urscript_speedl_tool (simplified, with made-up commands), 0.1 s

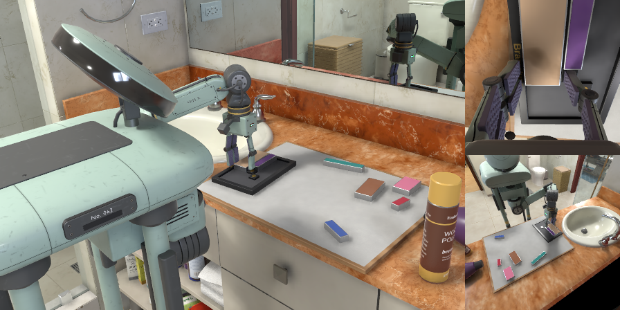R -8 625 1315, 0 100 0, 78 0 -63, 56. Base. Camera 673, -2 42 91, 100 6 0

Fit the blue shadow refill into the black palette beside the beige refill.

speedl(in_tool([0.000, 0.000, 0.000, 0.00, 0.00, 0.00]), a=5)
rq_move(147)
set_base([0.000, 0.000, 0.00])
